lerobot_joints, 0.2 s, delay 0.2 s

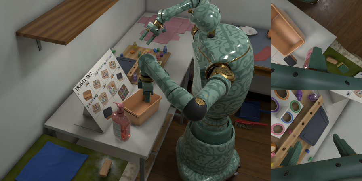R joints 57 112 -50 134 109 -38 85, 436 -377 988, 62 31 -72, 52 53 67, 80. L joints 119 60 -87 116 -121 130 11, 438 280 1036, -1 1 -100, 0 100 1, 0. Torso joints 241. Base. Camera 477 1275 1898, 1 -78 -63, -100 0 -2
{"right_j1.pos": 56.5, "right_j2.pos": 112.2, "right_j3.pos": -50.5, "right_j4.pos": 133.5, "right_j5.pos": 109.2, "right_j6.pos": -37.6, "right_j7.pos": 84.8, "right_grip.pos": 73, "left_j1.pos": 119.5, "left_j2.pos": 60.5, "left_j3.pos": -86.6, "left_j4.pos": 116.0, "left_j5.pos": -120.6, "left_j6.pos": 129.7, "left_j7.pos": 10.7, "left_grip.pos": 0, "t1.pos": 240.7, "forward.pos": 0.0, "left.pos": 0.0, "turn_left.pos": 0.0}

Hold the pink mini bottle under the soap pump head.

{"right_j1.pos": 49.9, "right_j2.pos": 114.9, "right_j3.pos": -53.8, "right_j4.pos": 122.3, "right_j5.pos": 138.1, "right_j6.pos": -52.2, "right_j7.pos": 88.5, "right_grip.pos": 55, "left_j1.pos": 119.4, "left_j2.pos": 60.4, "left_j3.pos": -86.7, "left_j4.pos": 116.0, "left_j5.pos": -120.6, "left_j6.pos": 129.7, "left_j7.pos": 10.7, "left_grip.pos": 0, "t1.pos": 240.7, "forward.pos": 0.0, "left.pos": 0.0, "turn_left.pos": 0.0}
